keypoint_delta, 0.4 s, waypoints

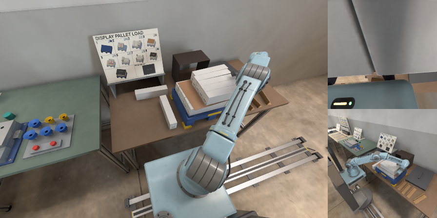R 505 595 649, -23 97 -8, -34 0 94, 70. Base. Camera 771, 0 80 60, 100 0 0

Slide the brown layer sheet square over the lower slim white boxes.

R497499498500500500502500501 B500500500
